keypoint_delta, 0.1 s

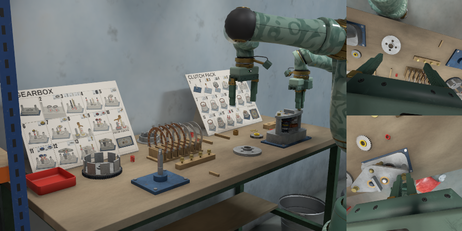R 547 322 1633, 1 100 0, 79 -1 62, 12. L 251 248 1362, -1 100 0, -74 0 -67, 110. Base. Camera 466, 0 22 98, 100 0 0

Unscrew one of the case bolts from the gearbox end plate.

R501500500515499500480500497 L500500500
